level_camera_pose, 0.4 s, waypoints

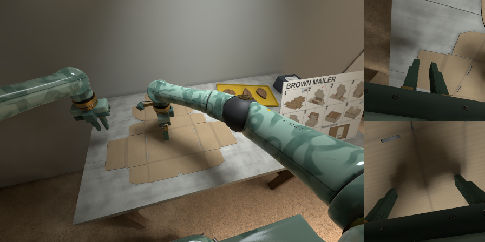R -81 525 424, -1 100 1, -22 -1 97, 110. L -318 451 366, 0 100 -1, 97 0 23, 20. Base. Head -14 49. Camera 552, 0 75 66, 100 0 0
R480631356499600501478499597110 L420613342500600499597500523020 B500500500 E500500

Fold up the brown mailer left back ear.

R494630360453587490478499598110 L430627352499600499597501523000
